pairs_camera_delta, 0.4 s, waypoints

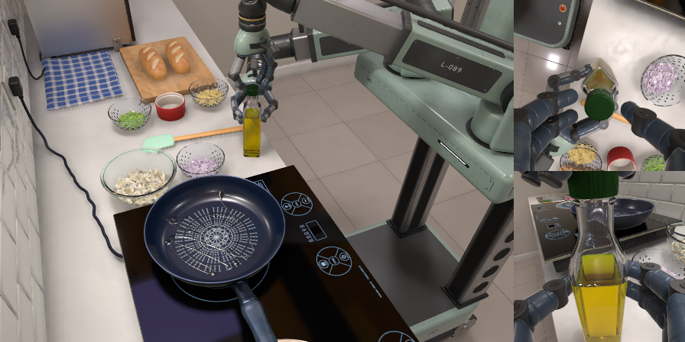R -11 -141 1146, -7 84 -53, -100 -6 4, 40, tips 0 -29 144, 12 28 146, -12 28 146. L -11 -210 1075, -1 73 68, -79 41 -46, 43, tips 0 30 146, 12 -29 146, -12 -29 146. Camera 791, 1 -73 -68

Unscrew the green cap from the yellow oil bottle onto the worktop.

R: position x=+0 y=+2 z=+2 rotation rx=+0.2 ry=+0.1 rz=-0.1 grip=-15 thumb thumb_x=+0 thumb_y=+34 thumb_z=-15 index index_x=+0 index_y=-29 index_z=-10 middle middle_x=+0 middle_y=-30 middle_z=-11 | L: position x=-1 y=+4 z=+4 rotation rx=+0.1 ry=+20.6 rz=+19.1 grip=+1 thumb thumb_x=+0 thumb_y=+0 thumb_z=+1 index index_x=+0 index_y=+0 index_z=+1 middle middle_x=+0 middle_y=+0 middle_z=+1
